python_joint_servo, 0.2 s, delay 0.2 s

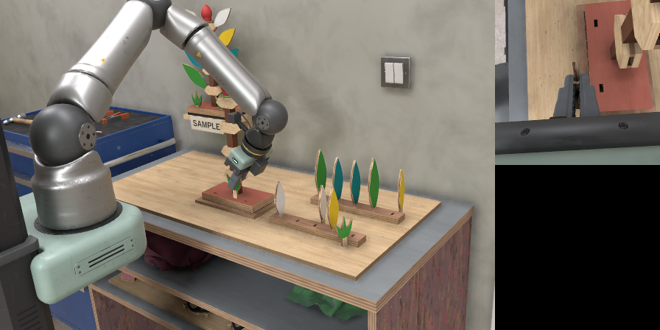R joints -21 55 -52 118 76 78 10, 452 -27 99, 0 58 -82, 100 0 0, 5. Torso joints 558. Base. Camera -467 -902 593, 70 63 -33, 65 -76 -8
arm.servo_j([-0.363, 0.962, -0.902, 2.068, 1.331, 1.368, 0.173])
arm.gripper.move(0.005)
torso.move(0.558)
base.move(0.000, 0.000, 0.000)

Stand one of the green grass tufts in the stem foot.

arm.servo_j([-0.338, 0.999, -0.870, 1.972, 1.342, 1.372, 0.232])
arm.gripper.move(0.000)
